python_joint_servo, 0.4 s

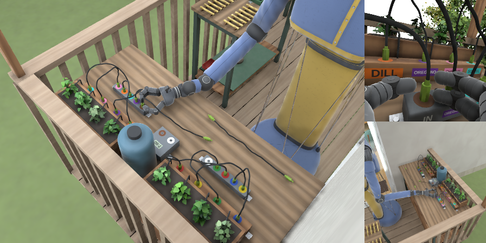R joints -7 16 -1 88 25 -1 103, 783 -546 881, 91 -40 -5, -40 -91 10, 26, tips 0 -25 158, 15 23 160, -15 23 160. Torso joints 943. Base. Camera 1377 341 2195, -41 -41 -81, -70 71 0
arm.servo_j([-0.123, 0.287, -0.018, 1.536, 0.434, -0.021, 1.794])
arm.gripper.move(0.026)
arm.move_thumb(0.000, -0.025, 0.158)
arm.move_index(0.015, 0.023, 0.160)
arm.move_middle(-0.015, 0.023, 0.160)
torso.move(0.943)
base.move(0.000, 0.000, 0.000)

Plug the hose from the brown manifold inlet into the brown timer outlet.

arm.servo_j([-0.174, 0.278, -0.015, 1.604, 0.446, -0.034, 1.776])
arm.gripper.move(0.024)
